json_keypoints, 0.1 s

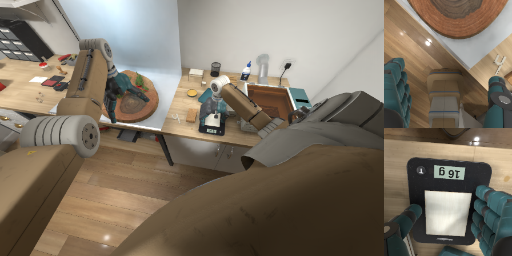R 432 -456 52, -1 0 -100, 66 75 -1, 105, tips 0 -67 180, 43 64 184, 14 64 184, -14 64 184, -43 64 184. L 648 -43 231, 0 0 -100, 0 -100 0, 156, tips 0 97 180, 43 -93 183, 14 -93 183, -14 -93 183, -43 -93 183. Camera 80 -46 711, 46 -32 -83, -57 -82 0
{"right": {"points": [432.6, -455.9, 171.8, 390.5, -503.1, 52.1, 473.5, -409.5, 51.4], "thumb": [0.0, -67.2, 180.5], "index": [42.7, 63.8, 183.9], "middle": [14.2, 63.8, 183.9], "ring": [-14.2, 63.8, 183.9], "little": [-42.7, 63.8, 183.9]}, "left": {"points": [648.8, -43.0, 350.7, 648.7, -130.9, 230.4, 648.2, 45.5, 230.9], "thumb": [0.0, 96.6, 180.2], "index": [42.7, -93.4, 183.4], "middle": [14.2, -93.4, 183.4], "ring": [-14.2, -93.4, 183.4], "little": [-42.7, -93.4, 183.4]}}

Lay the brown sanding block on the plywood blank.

{"right": {"points": [432.8, -456.1, 174.7, 390.4, -503.5, 55.1, 474.0, -409.4, 54.3], "thumb": [0.0, -68.3, 180.3], "index": [42.7, 63.3, 183.9], "little": [-42.7, 64.3, 183.9]}, "left": {"points": [648.7, -43.4, 350.7, 648.6, -131.2, 230.4, 648.0, 45.2, 230.9]}}
